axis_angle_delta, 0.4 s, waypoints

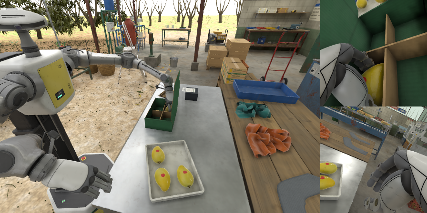R 482 -522 242, 32 15 -93, 91 -33 26, 20, tips 16 32 134, 25 69 135, 7 68 135, -11 43 71. L 753 170 31, 0 0 -100, -22 98 0, 76, tips 11 -3 134, 26 -97 135, 7 -94 135, -11 -47 60. Base. Camera 651 -770 679, 3 84 -55, 100 -4 -1

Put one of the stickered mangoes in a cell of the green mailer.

right position: 0.0 0.0 0.0; gripper: 2.0; thumb: 0.0 0.0 0.0; index: 0.0 0.1 0.0; middle: 0.0 0.0 0.0; ring: 0.0 0.0 0.0
left position: -0.2 -0.1 5.5; gripper: 7.5; thumb: 0.0 -0.1 0.0; index: 0.0 -0.1 0.0; middle: 0.0 -0.1 0.0; ring: 0.0 0.0 0.2
base: 0.0 0.0 0.0
